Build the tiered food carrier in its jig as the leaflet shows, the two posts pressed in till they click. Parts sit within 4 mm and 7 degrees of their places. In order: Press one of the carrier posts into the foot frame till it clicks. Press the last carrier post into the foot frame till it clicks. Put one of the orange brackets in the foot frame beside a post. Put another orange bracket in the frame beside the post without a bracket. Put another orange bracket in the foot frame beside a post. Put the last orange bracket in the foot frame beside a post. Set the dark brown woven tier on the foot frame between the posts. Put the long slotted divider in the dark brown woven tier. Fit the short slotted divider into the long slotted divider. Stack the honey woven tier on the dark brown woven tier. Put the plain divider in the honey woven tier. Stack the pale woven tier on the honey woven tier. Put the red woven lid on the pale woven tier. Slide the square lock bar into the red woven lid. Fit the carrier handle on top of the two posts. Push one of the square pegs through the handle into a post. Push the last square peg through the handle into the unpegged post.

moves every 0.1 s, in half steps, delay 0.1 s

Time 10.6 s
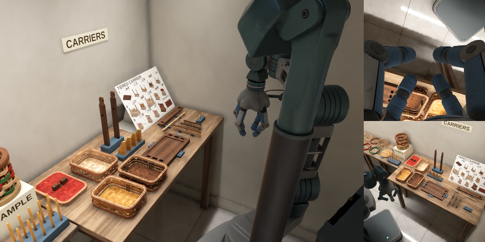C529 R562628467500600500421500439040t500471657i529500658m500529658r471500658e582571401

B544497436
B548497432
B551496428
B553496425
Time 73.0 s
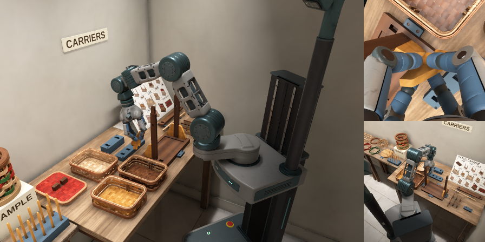C529 R450676524523597488420525554016t500483657i517500657m500518657r482500657e494582502

R512482431496430524500i480499488m498478488r523499487
R519484441499430523500i480499488m498478488r523499487
R527488448501430522500i480499489m498478488r523499487
R534490456505430519500i480499489m498478488r523499487
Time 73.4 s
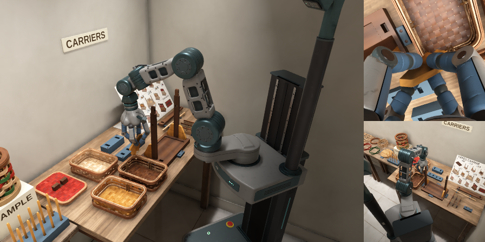C529 R452672510509599495401509505016t500483657i517500657m500518657r482500657e507575491

R541492466507430518500i480499489m498478488r523499487
R547492477510428517500i480499489m498478488r523499487
R554494486513428516500i480499489m498478488r523499487
R557498499515430515500i480499488m498478488r523499487
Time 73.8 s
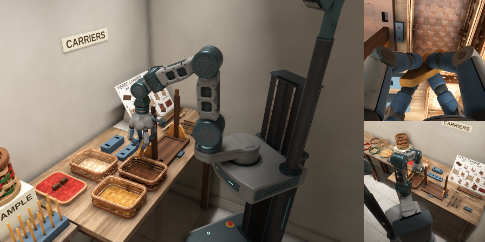C529 R460670502495600501411496455016t500483657i517500657m500518657r482500657e524571483

R556504507517430512500i480499488m498478488r523499487e583510469
R544508508519434506500i480499489m498478488r523499487e559510465
R531512505521440502500i480499489m498478488r523499487e529502449
R525520509523442501500i480499489m498478488r523499487e506496437
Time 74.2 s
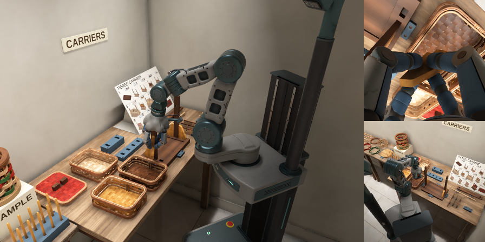C529 R471671503483598508445497417016t500483657i517500657m500518657r482500657e542573476

R526528516529436499500i480499489m498478488r523499487e493492440
R526534526532432501500i480499488m498478488r523499487e487490455
R524540539531432505500i480499488m498478488r523499487e483492475
R520540548525440509500i480499488m498478488r523499487
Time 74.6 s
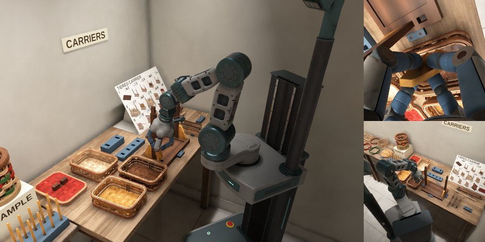C529 R476676506476596517488515402016t500483657i517500657m500518657r482500657e541572464

R513536556519452511500i480499489m498478488r523499487
R503530549511468509500i480499489m498478488r523499487
R492526529505484504500i480499489m498478488r523499487
R488516512i480499489m498478488r523499487
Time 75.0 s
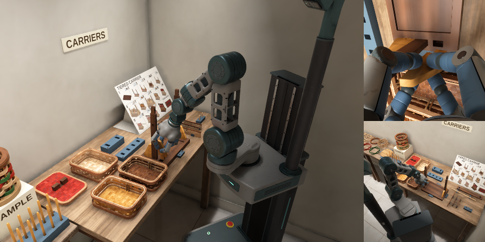C529 R478684516464591519522528407016t500483657i517500657m500518657r482500657e535571468

R492508503i480498488m497478488r523498487
Ri480498489m497478488r523498487
Ri480498489m497478488r523498487
Ri480498489m497478488r523498487
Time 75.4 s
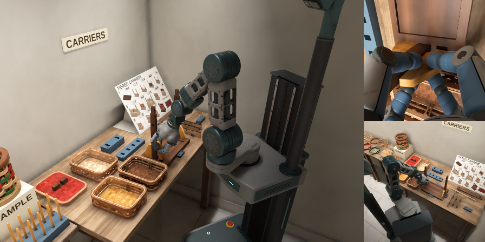C529 R477686518463591519523529407016t500483657i517500657m500518657r482500657e532572472

R497502501i480498489m497478488r523498487e503506503
R494510504499498502500i480498489m497478488r523498487e497508512
R497514503i480498489m497478488r523498487e491508516
R494516504500498500500i480498489m497478488r523498487e490506513
